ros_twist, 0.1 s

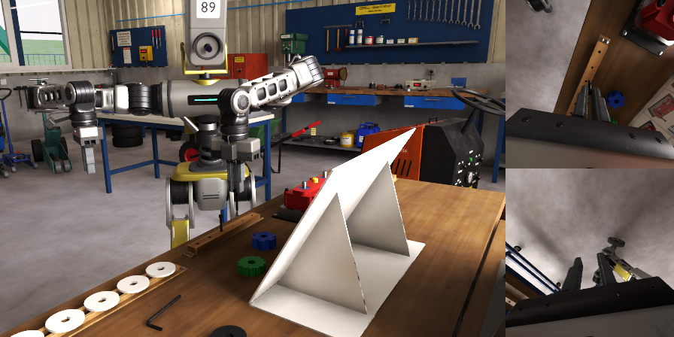R 330 -330 132, 1 0 -100, -89 -45 -1, 28. L 521 73 114, 0 0 -100, 50 87 0, 9. Base. Camera 1502 28 412, -96 8 -25, 9 100 -2

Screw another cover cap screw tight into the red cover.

right_twist: {linear: {x: 0.000, y: 0.000, z: 0.000}, angular: {x: 0.00, y: 0.00, z: 0.00}}
right_gripper: {position: 0.028}
left_twist: {linear: {x: -0.152, y: 0.166, z: 0.052}, angular: {x: -0.01, y: -0.04, z: 0.58}}
left_gripper: {position: 0.000}
cmd_vel: {linear: {x: 0.000, y: 0.000}, angular: {z: 0.00}}
